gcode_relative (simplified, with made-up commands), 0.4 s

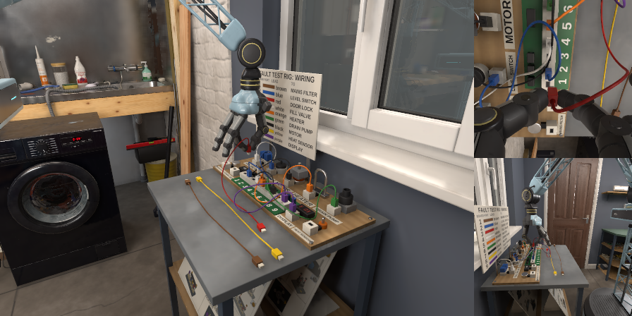R 768 75 150, -4 0 -100, -100 -4 4, 5, tips 0 -16 175, 30 95 176, 0 13 178, -30 100 174. Base. Camera 354 -707 447, 40 84 -36, 90 -44 -2

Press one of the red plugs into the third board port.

G91 G1 X2.1 Y-20.6 Z-58.2 A-0.2 B0.4 C0.0 S0.0
